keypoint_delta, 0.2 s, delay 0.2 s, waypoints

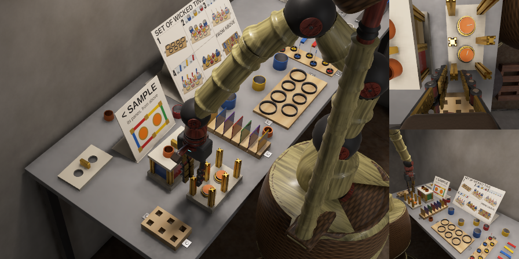R 29 1296 993, 0 100 0, 81 0 -59, 28. Base. Camera 1398, 2 74 68, 100 -2 0

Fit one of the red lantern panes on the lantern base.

R499471500502501501502501501 B500501500
